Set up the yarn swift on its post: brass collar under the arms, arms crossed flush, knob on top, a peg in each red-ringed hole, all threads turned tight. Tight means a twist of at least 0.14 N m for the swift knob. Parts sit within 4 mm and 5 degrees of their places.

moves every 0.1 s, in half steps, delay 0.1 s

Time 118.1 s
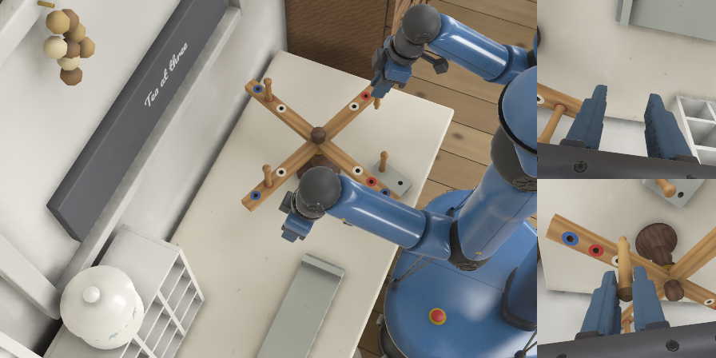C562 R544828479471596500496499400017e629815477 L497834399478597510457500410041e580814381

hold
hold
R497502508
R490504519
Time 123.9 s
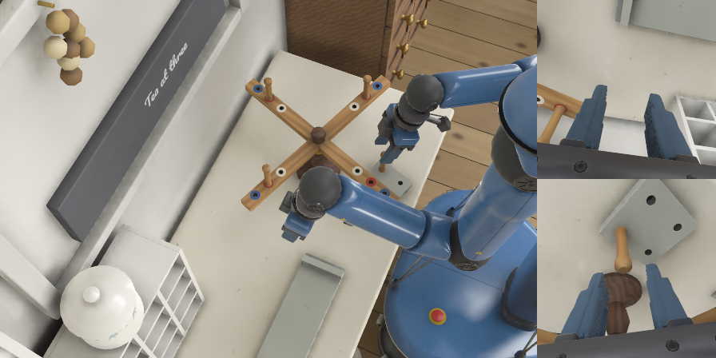C562 R549862457471596495516500401040e642814480 L497833399478597510457500410041e580814381

R501532502
R500530500
R500522500
R500512500
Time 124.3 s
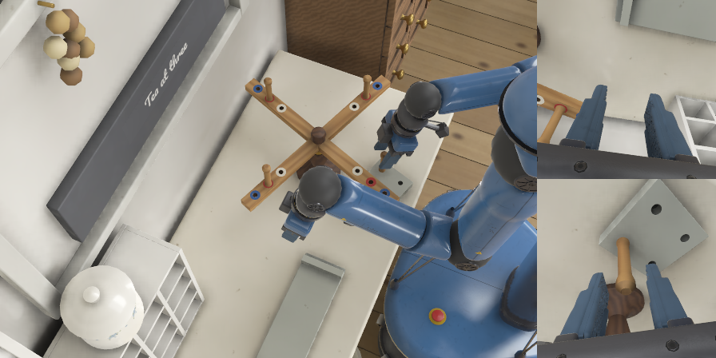C562 R549869457471596495516500401040e643814480 L497833399478597510457500410041e580814381

R500506500
hold
hold
R500498500501500502468
hold
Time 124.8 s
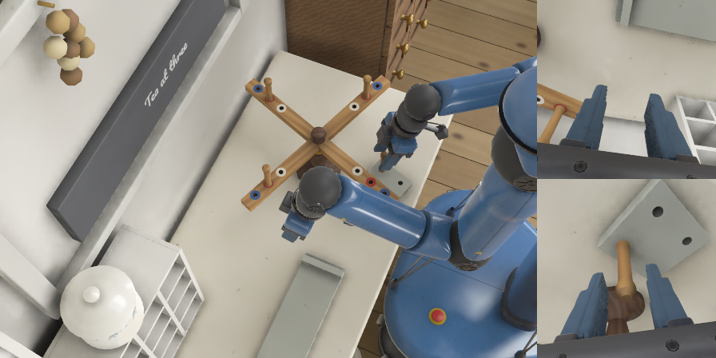C562 R549870457471596495516500401040e643814480 L497833399478597510457500410041e580814381

R500500500
hold
hold
hold
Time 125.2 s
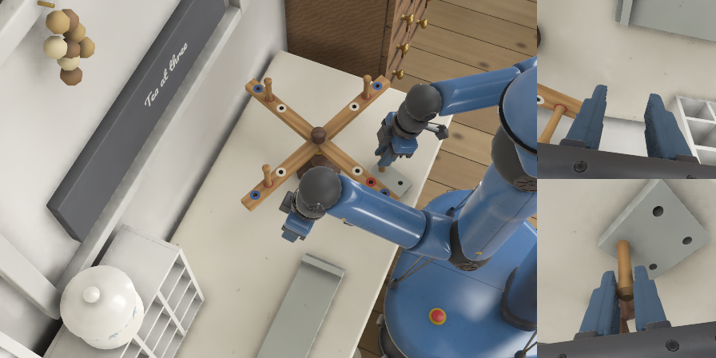C562 R549870457471595496516500401018e643814481 L497833399478597510457500410041e580814381

hold
hold
R500478500
R499454498
R498432490500496500500
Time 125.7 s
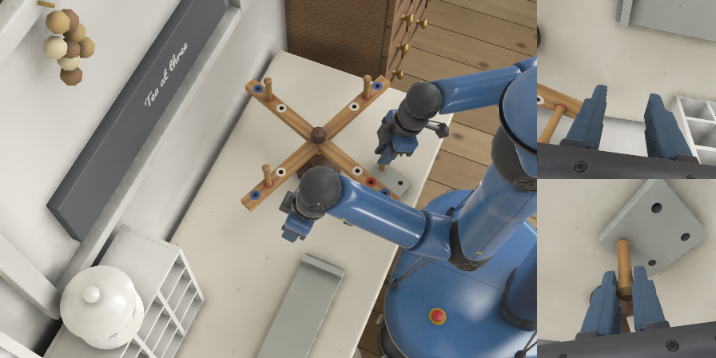C562 R549866457470595496516500401017e643814481 L497833399478597510457500410041e580814381

R492416479500492500500
R487406466499488498500
R483404455499484498500
R482402451500482500500
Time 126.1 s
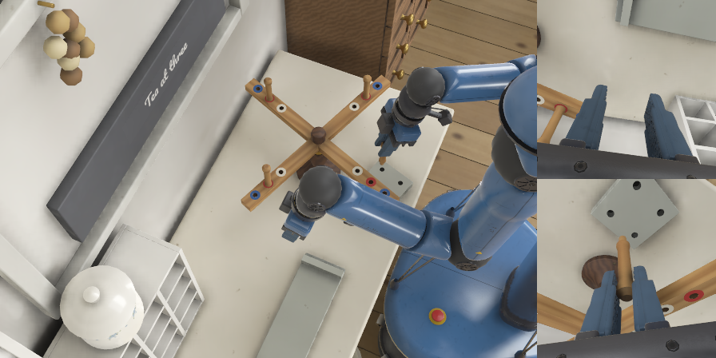C562 R547848452471595493523500403017e638814480 L497833399478597510457500410041e580814381

R482406451500482500500
R485428461500486500500
R491452476500492500500
R496476489500496500500
